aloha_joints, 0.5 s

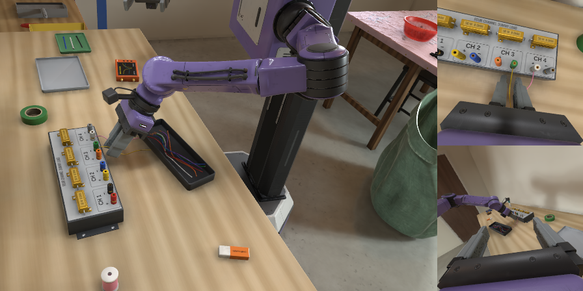R joints 134 62 35 132 70 -26 44, 446 -47 225, 32 94 -7, 93 -33 -15, 94. L joints -60 112 -135 110 50 60 44, 567 362 37, 50 8 -86, 16 -99 0, 18. Torso joints 648. Camera 605 1040 630, -32 -71 -63, -95 28 16
[-1.055, 1.946, -2.358, 1.915, 0.878, 1.046, 0.760, 0.19, 2.333, 1.079, 0.612, 2.302, 1.222, -0.453, 0.766, 1.00, 0.648]

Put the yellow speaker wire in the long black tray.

[-1.058, 1.945, -2.358, 1.917, 0.872, 1.043, 0.765, 0.16, 2.333, 1.078, 0.612, 2.302, 1.222, -0.454, 0.766, 1.00, 0.648]
